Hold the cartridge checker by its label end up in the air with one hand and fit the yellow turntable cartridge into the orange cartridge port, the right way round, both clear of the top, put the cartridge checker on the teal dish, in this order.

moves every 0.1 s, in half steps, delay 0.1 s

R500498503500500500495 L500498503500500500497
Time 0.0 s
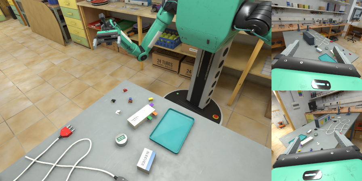C541 R459583426507507401400502493110e500647525 L596557328405508469470511595110e711610383

R506504497503496503500 L489506506497504500500
R515510490504488507491 L468522511492512500491
R525518480507478513500 L445538517484522499500
R532524472510470515490 L428550520479528499494
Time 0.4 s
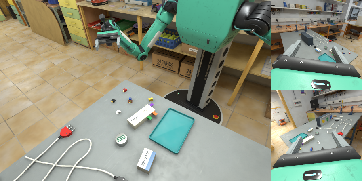C541 R462585424515511402401497485096e498646524 L590562329403507476478516596101e709611381

R535528470513468518500 L420558523476532499500
R538528470513468518491 L420560523476534499500
R539528471513466518500e473476474 L420558523477534498500
R538528472513466518491e472476468 L423554523477532498500
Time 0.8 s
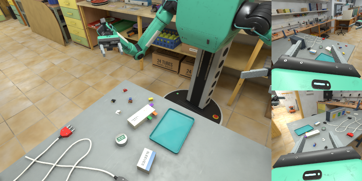C541 R469591417535523409409487461077e492641521 L573575333400506499500532595095e701613373

R538528472513466518500e472474468 L426550523477532495500
R536528474513468518491e472472468 L431546523477532495500
R536528474515466520500e474470464 L434542523477534492500
R533530474515466520491 L438538521479534491500
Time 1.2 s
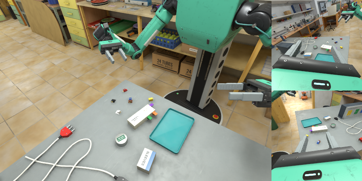C541 R477598411552538423423481439059e487635514 L558586337403511520523546586095e689614362

R533528474513468518500 L442534520477532489500
R533528474513468518495 L442534520477532489500
R529524478512470517500 L445532520479530488500
R524520481509476514500 L447530518477530486500
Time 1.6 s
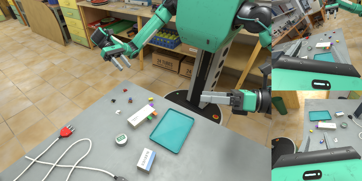C541 R484604405562551441442479421045e483629506 L546593341411523540545555570095e674613353

R515512490506484508500 L449528518477530486500
R507504498 L449526515477530486500
L449524515477530486500
L451524517477530486500
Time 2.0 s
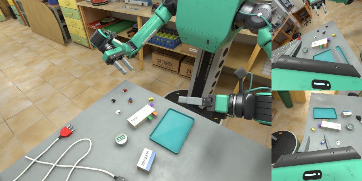C541 R486606403564555447449479417045e482627503 L535600343424538553564560548095e656613346

L452524515477530486500
L455522512478530485500
L455520512477530484500
L455520512476528485495
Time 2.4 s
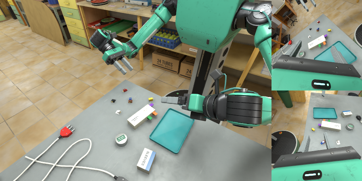C541 R485606403564555447449479417045e482627503 L525605346442554561578557523095e637609341

L456520511476528485500
L459520511478528485490
L458518509478528485500
L458520509476528485490
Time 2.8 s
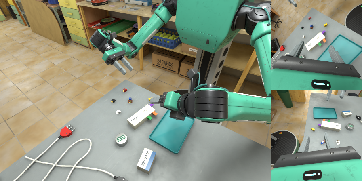C541 R485606403564555447449479417045e482627503 L516610347462569562586550497082e619603340

L459518508476530485500
L459518508478528485496
L458516507478528485500e414454512
L458518507476528485500e420442512
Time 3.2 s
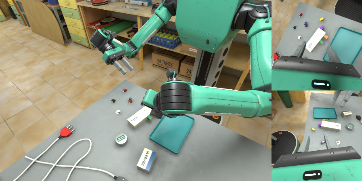C541 R485606403564555447449479417045e482627503 L507615349483581556588538471068e602595341

L458516507476530485500e420434514
L459516505476528485500e418436521
L458518504476528485500e416438530
L458518504477528486500e413440539
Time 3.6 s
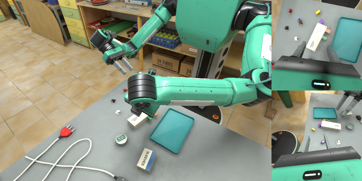C541 R485606403564555447449479417045e482627503 L498619349504590543582522448068e586582345

L458520504478530485500e408448553
L459518502477530486500e407462563
L465522502479524488500
L473528502484518490500
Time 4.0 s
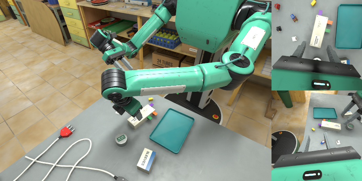C541 R485606403564555447449479417045e482627503 L489623350521594527571504430068e569574357

L487524502491510495500
L497512500496504499500
hold
L504498501
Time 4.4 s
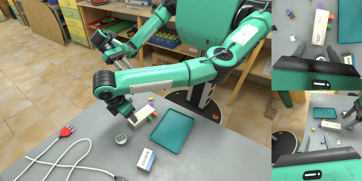C541 R485606403564555447449479417045e482627503 L487627349524595522568500426068e564573361

hold
hold
R503498500
R504496501 L504498504
hold
